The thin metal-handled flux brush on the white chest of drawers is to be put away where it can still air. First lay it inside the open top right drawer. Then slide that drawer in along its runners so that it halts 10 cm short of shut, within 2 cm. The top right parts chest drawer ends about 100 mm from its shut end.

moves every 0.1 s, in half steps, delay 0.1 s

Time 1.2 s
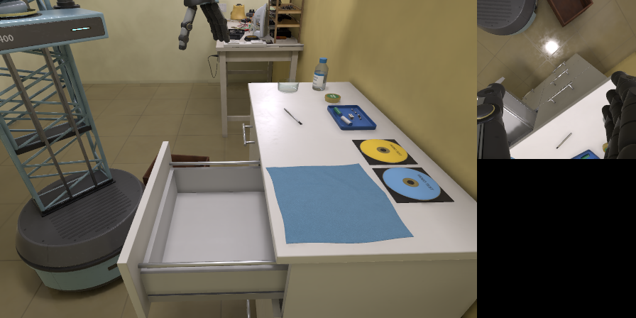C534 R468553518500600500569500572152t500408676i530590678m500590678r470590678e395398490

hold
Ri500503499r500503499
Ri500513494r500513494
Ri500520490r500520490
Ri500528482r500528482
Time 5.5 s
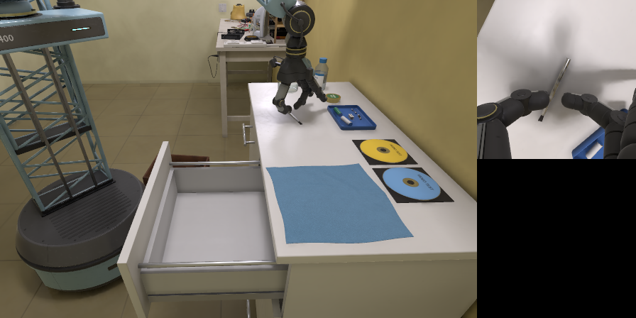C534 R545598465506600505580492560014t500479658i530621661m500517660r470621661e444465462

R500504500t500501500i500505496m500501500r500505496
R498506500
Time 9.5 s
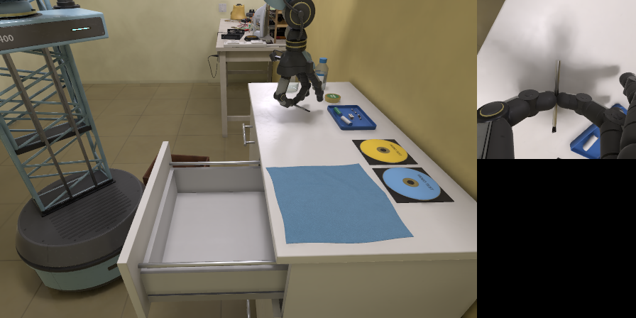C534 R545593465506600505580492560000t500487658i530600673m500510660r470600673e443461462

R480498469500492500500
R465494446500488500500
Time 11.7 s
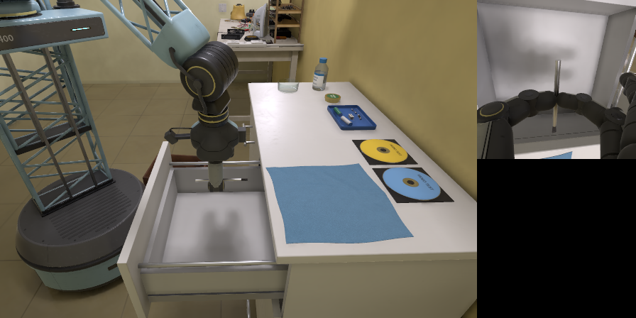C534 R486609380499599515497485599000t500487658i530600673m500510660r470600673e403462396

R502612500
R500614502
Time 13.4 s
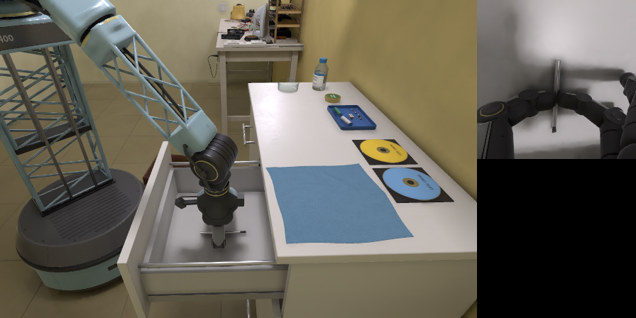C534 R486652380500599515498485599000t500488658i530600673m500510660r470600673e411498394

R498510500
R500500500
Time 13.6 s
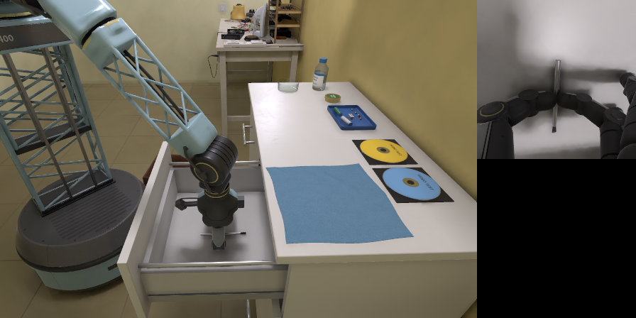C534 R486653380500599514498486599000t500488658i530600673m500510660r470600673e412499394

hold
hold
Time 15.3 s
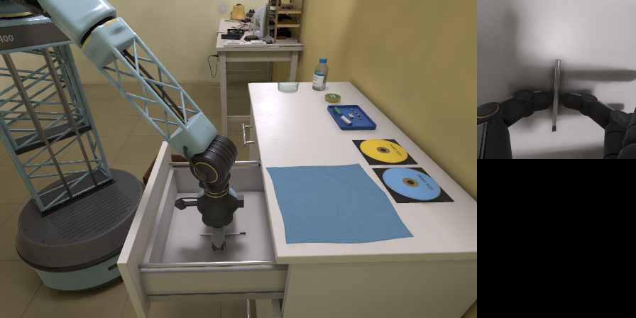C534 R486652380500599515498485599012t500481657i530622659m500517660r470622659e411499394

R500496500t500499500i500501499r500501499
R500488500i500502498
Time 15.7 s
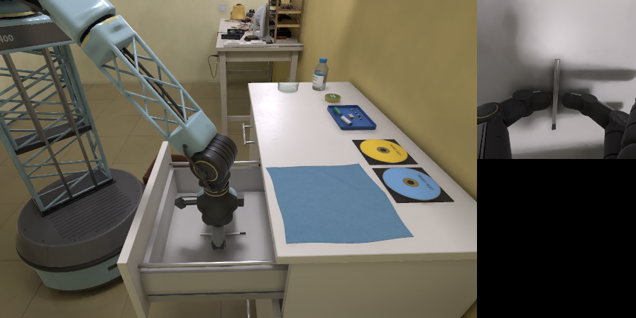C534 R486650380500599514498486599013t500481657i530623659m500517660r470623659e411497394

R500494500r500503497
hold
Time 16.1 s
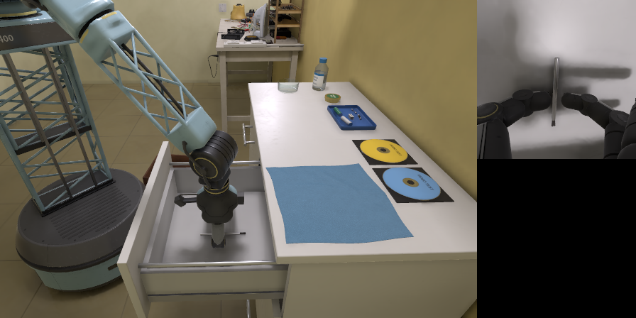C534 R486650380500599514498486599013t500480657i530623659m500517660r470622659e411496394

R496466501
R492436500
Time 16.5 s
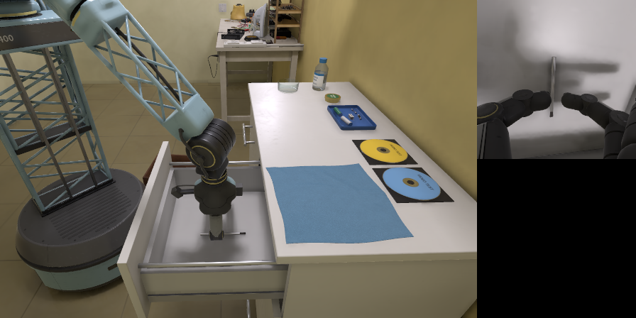C534 R485640380500599514498486599013t500480657i530623659m500517660r470622659e410490393

R486394501
R485392499
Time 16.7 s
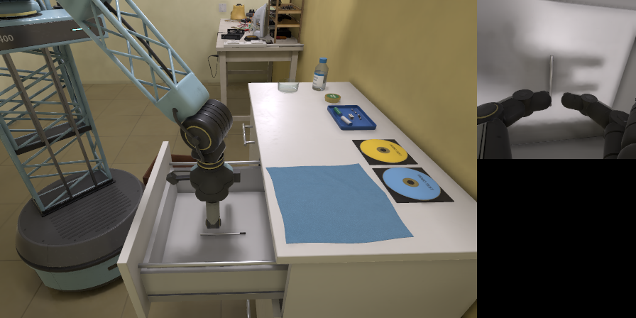C534 R484630380500599514498486599013t500480657i530623659m500517660r470622659e407480393

R482394499
R469398496
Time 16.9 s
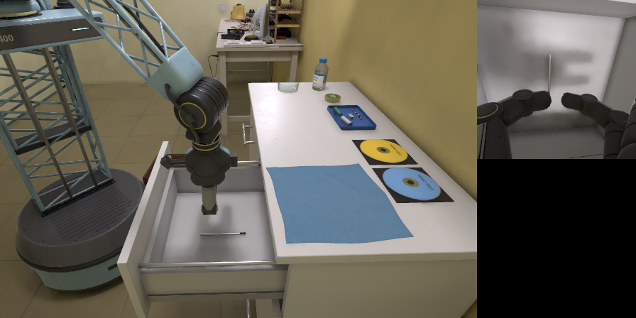C534 R482618380500599514498486599013t500480657i530623659m500517660r470622659e404471393

R452408493502498500500
R426426488500498492500
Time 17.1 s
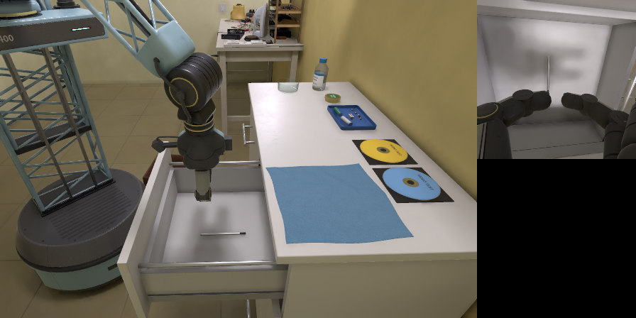C534 R478608379500599514498486599013t500480657i530623659m500517660r470622659e400461394

R408448485499498484500
R397472483498496478500
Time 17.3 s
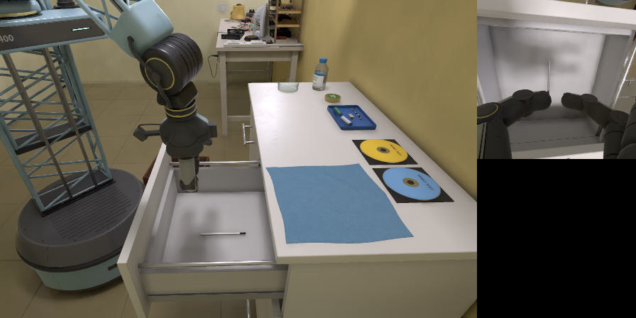C534 R470601378504599513496487599013t500480657i530623659m500517660r470622659e392452393

R397490483499496474500e390450470
R403498484499496474500
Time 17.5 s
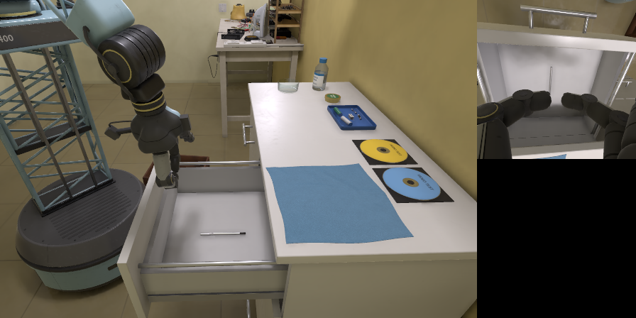C534 R460599376512598512494488599013t500480657i530623659m500517660r470622659e381444390

R410500485497496474500
R416502486497496474500
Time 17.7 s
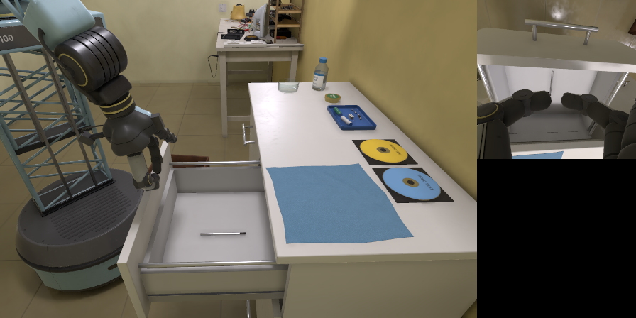C534 R448598374524596511491491599013t500480657i530623659m500517660r470622659e364439386

R420510485499496476500
R424518484499496476500
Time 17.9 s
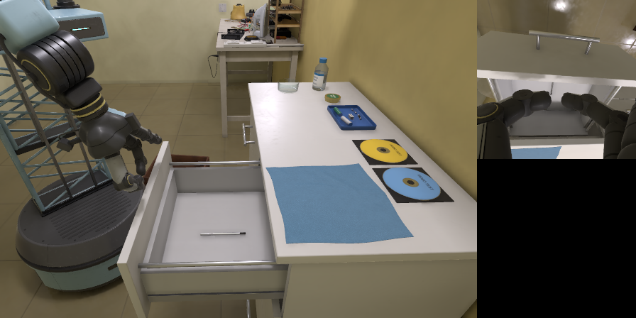C534 R442599373530595510489493599013t500480657i530623659m500517660r470622659e358439384

R436532486497496476500
R457556486497496476500
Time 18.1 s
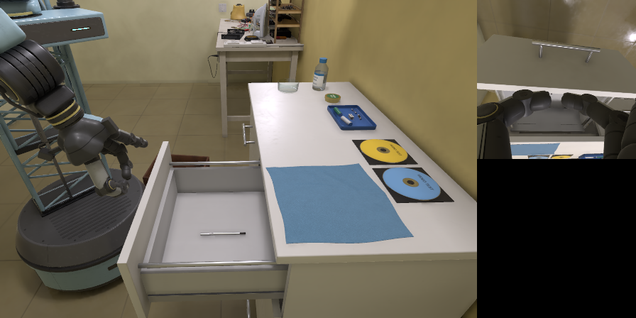C534 R433602371540591510487495599013t500480657i530623659m500517660r470622659e340444377

R477578488497496474500
R499590486497498476500
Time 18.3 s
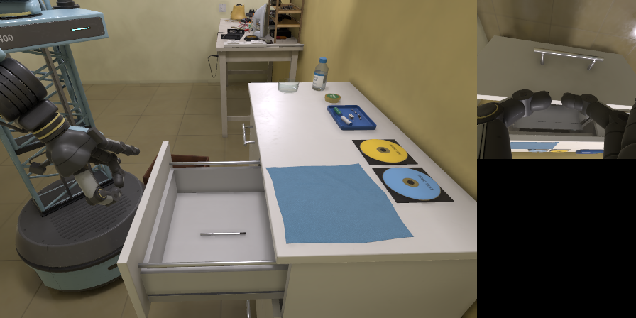C534 R430607371546588510485497599013t500480657i530623659m500517660r470622659e335448374

R515588491498498480500
R532564496499498486500
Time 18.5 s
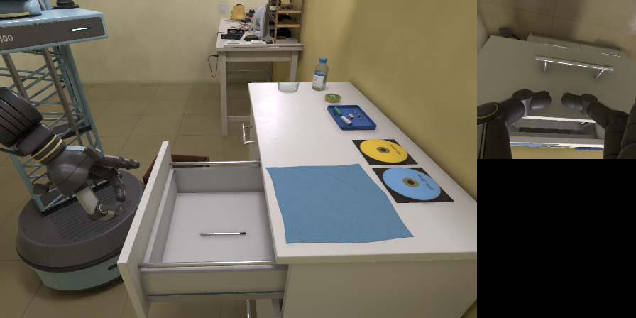C534 R431617369553584510484499599013t500480657i530623659m500517660r470622659e328461369

R536536497
R528512499
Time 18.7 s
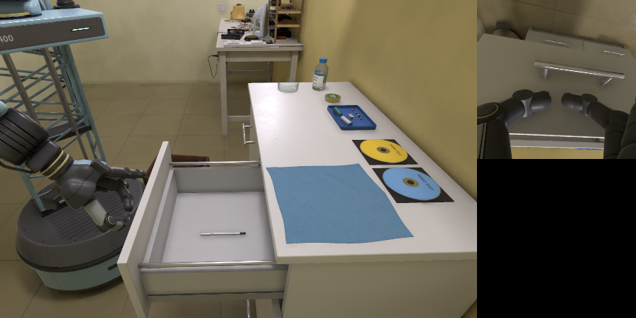C534 R435623369557582510483500599013t500480657i530623659m500517660r470622659e325472365

hold
hold
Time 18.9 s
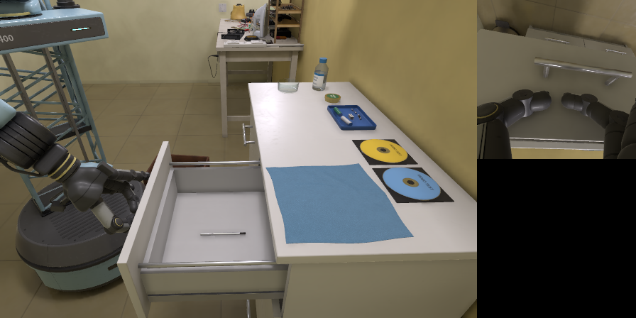C534 R437624369557582510483500599013t500480657i530623659m500517660r470622659e328475365

hold
R511500502
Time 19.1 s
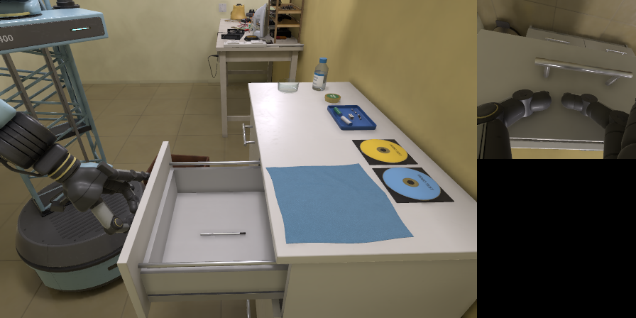C534 R437624369557582510483500599013t500480657i530623659m500517660r470622659e328474365

R521500502
R531500500
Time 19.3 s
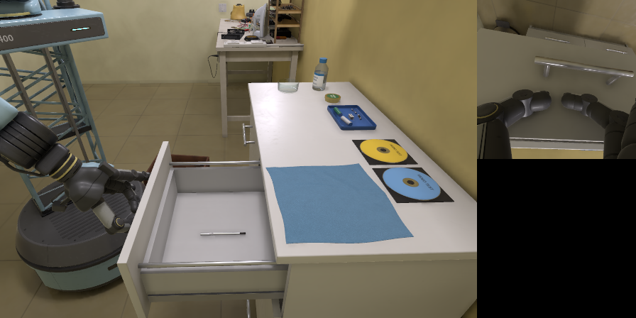C534 R438624369557582510483500599013t500480657i530623659m500517660r470622659e329474365

R535500501
R547498501t500500501r500502498
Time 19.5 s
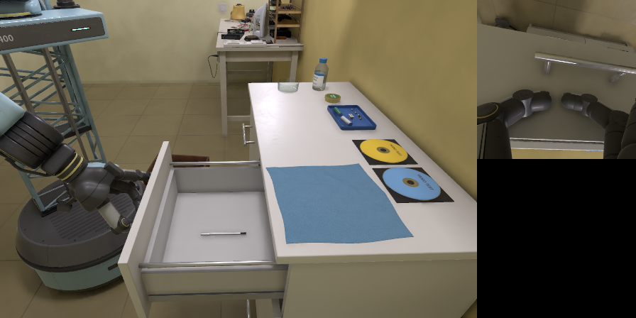C534 R441624369556582510483500599013t500481657i530623659m500517660r470623659e332475365

R560500503
R572500503r500503497
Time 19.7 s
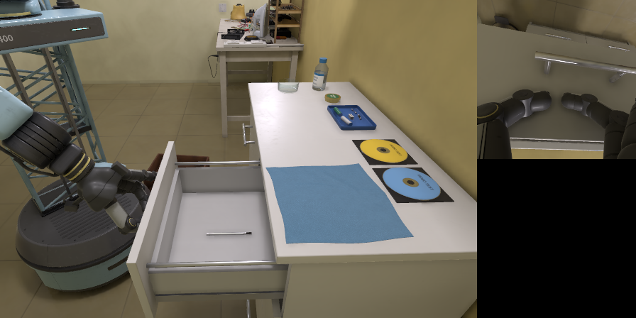C534 R447624369557582510483500599013t500481657i530623659m500517660r470623659e338475365

R578500503
R584498502
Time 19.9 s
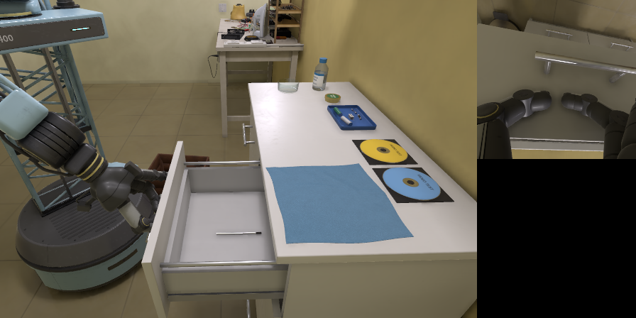C534 R455624369557582510483500599013t500481658i530623659m500517660r470623659e344476365

R584498502r500504496
R584498502
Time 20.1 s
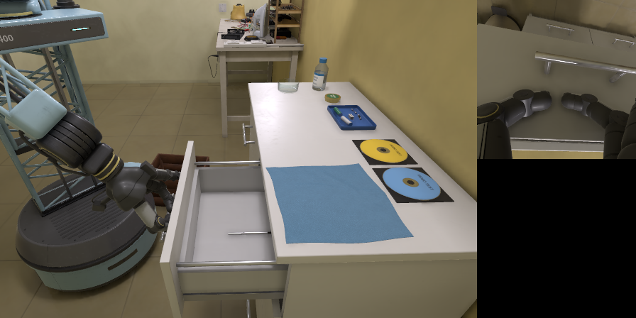C534 R461624369557582510483500599012t500481658i530623659m500517660r470623659e348477366

R584498502t500499501
R584498502r500504495
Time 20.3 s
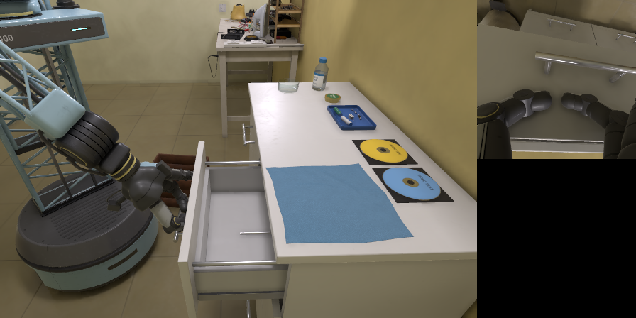C534 R472624369557582510483500599012t500481658i530623659m500517660r470623658e358479368

R580500503
R570500503r500505495
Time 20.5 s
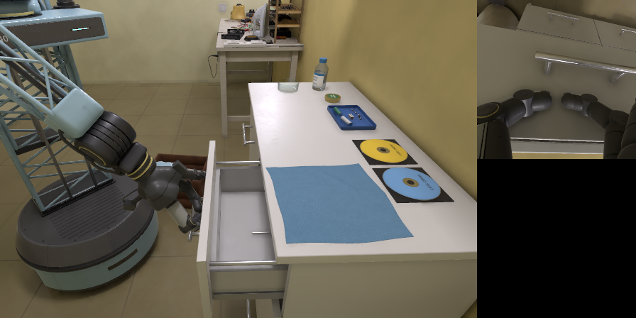C534 R478624369556582510483500599012t500481658i530623659m500517660r470623658e361480368

R560498503r500505494
R545498502r500505494
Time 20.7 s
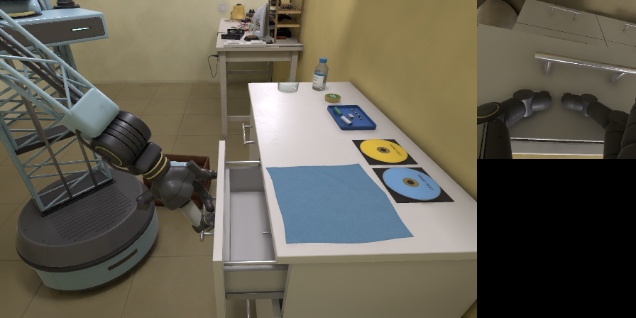C534 R486624370556582510483500599013t500481658i530623659m500517660r470624658e369482370

R533498502r500505494
R516500501r500505493
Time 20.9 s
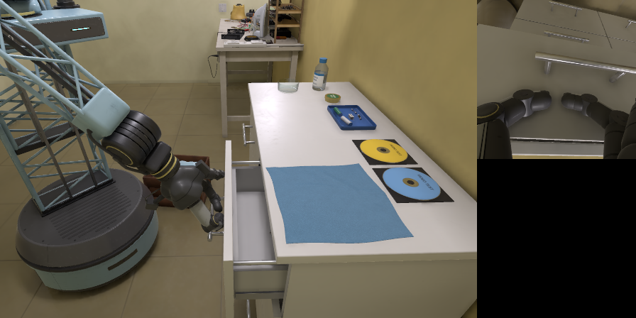C534 R489624370556582510483500599013t500481658i530623659m500517660r470624658e370482371

Rr500506492
Rr500509490
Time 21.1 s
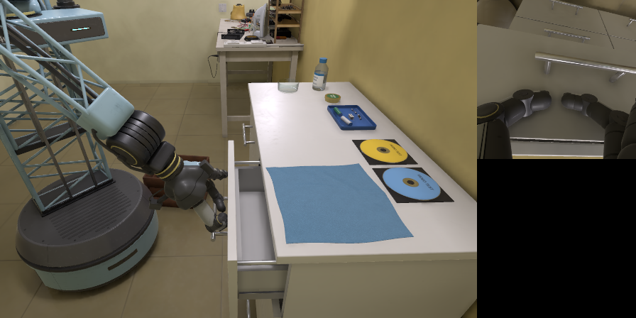C534 R490624370556582510483500599013t500481658i530623659m500517660r470624657e372483371

Rr500507491
R498500500t500498500m500502500r500503497
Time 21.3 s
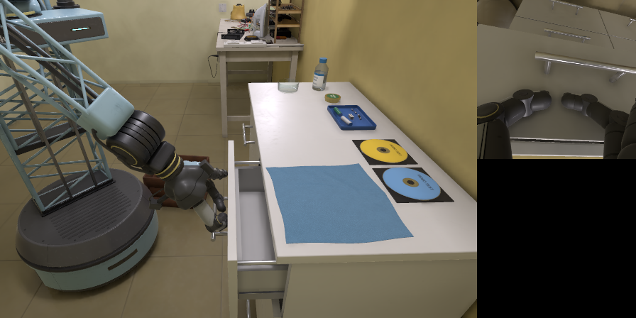C534 R490624370557582510483500599013t500481658i530623659m500517660r470626655e372483371

R485498499t500494500m500505500r500501500
R469496498t500489499m500508500r500500501
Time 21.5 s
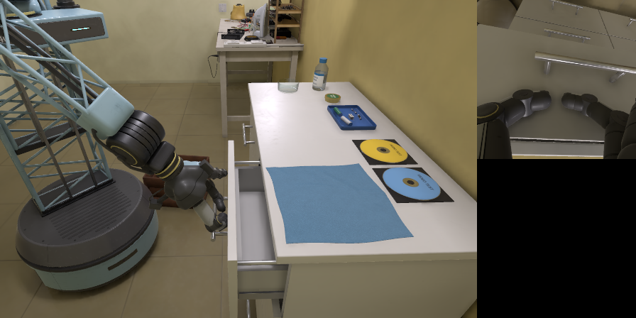C534 R490624370557582510483500599015t500480658i530623659m500518660r470626655e372483371

R445486498t500489499m500510500r500498501
R429474499t500491500m500510500
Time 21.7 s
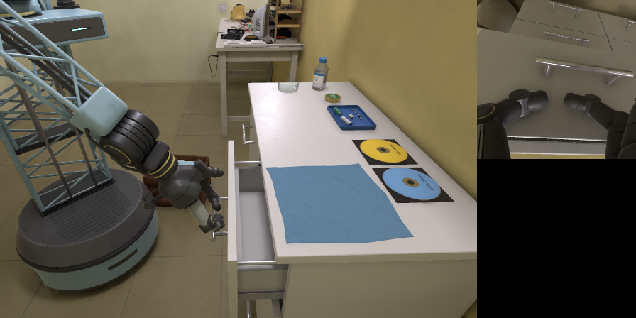C534 R486623370557582510483500599025t500474658i530623659m500522660r470627655e370482371

R424456498r500499501
R435448498r500502498
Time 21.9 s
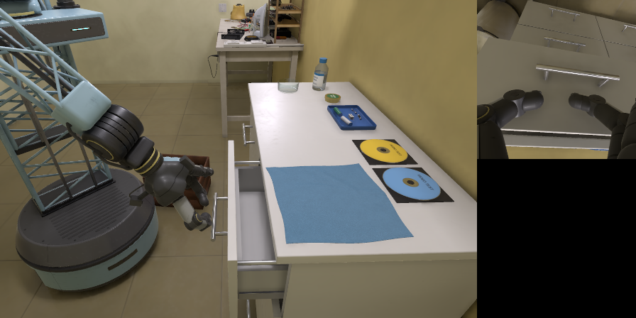C534 R478620369557582509484500599036t500469658i530623659m500528660r470621660e364477370

R455454498t500499500m500501500
R471468499r500503497
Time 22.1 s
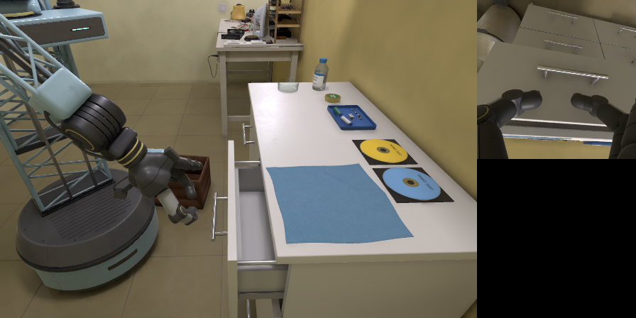C534 R471614369557582509484501599040t500467658i530623659m500531660r470622659e358472369

R488484500r500504496
hold
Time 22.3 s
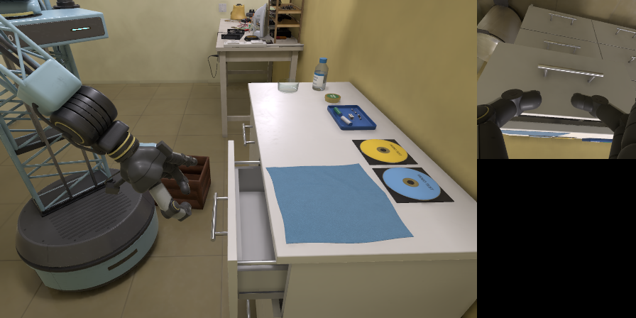C534 R469611369557582509483500599040t500467658i530623659m500531660r470621660e354468369

R500500500
hold
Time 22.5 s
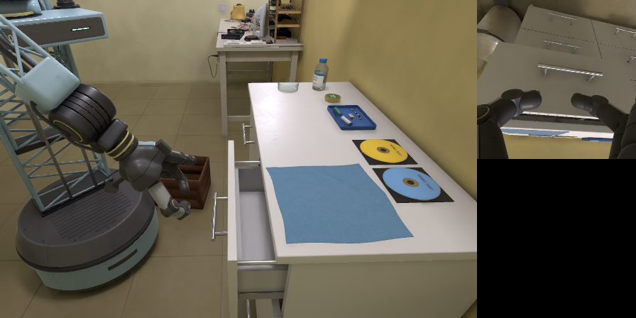C534 R469611369557582510483500599040t500467658i530623659m500531660r470621660e353468369

hold
hold
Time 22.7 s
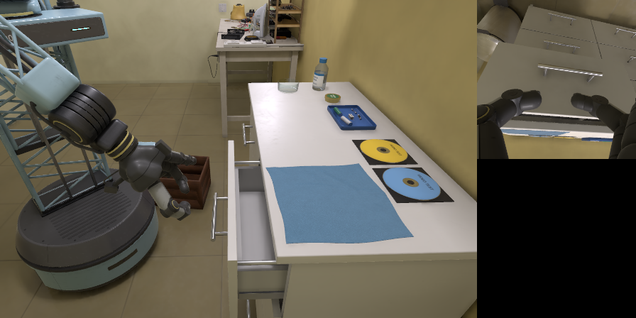C534 R469611369557582510483500599040t500467658i530623659m500531660r470621660e353468369

hold
hold
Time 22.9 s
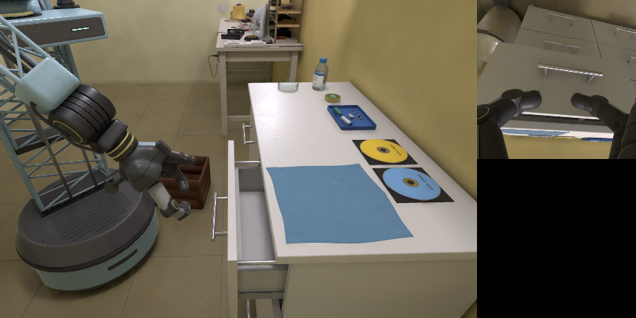C534 R469611369557582510483500599040t500467658i530623659m500531660r470621660e353468369

hold
hold
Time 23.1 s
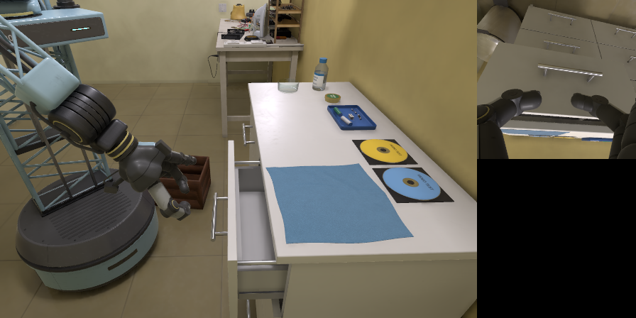C534 R469611369557582510483500599040t500467658i530623659m500531660r470621660e353468369

hold
hold
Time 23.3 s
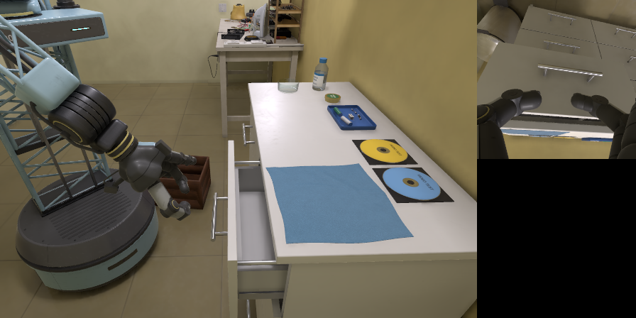C534 R469611369557582510483500599040t500467658i530623659m500531660r470621660e353468369

done
